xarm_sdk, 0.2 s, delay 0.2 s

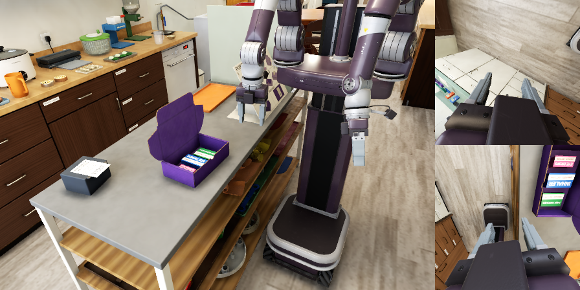R 452 -167 213, -1 0 -100, 18 -98 0, 60. L 446 181 155, 41 26 -87, -89 -11 -45, 66. Base. Camera 1253 210 673, -71 -46 -53, -52 85 -5
right.set_servo_cartesian([451.6, -166.7, 212.5, -180.0, 0.4, 10.2])
right.set_gripper_position(542)
left.set_servo_cartesian([445.5, 181.3, 155.2, -152.9, 10.8, -77.6])
left.set_gripper_position(598)
base.move(0.0, 0.0, 0.0)

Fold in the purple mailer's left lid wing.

right.set_servo_cartesian([451.1, -167.5, 212.4, -179.9, 0.4, 10.2])
left.set_servo_cartesian([444.9, 180.8, 155.6, -152.9, 10.8, -77.6])
base.move(7.5, 9.9, -2.0)
